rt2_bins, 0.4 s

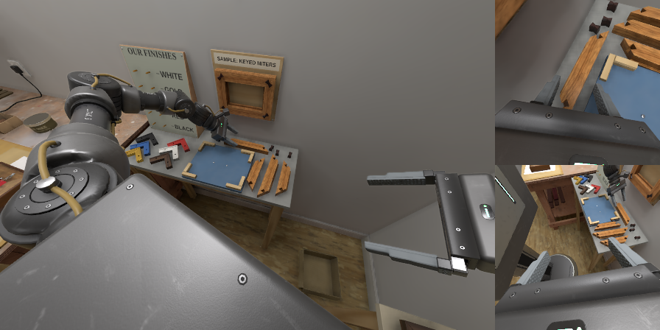R 327 -75 343, -8 79 -61, 97 20 14, 110. L 583 428 59, 48 -48 -74, -83 -51 -21, 63. Camera 113 42 609, 52 35 -78, 55 -83 0

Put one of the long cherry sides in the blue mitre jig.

0 128 128 128 128 128 128 0 133 111 128 127 133 112 138
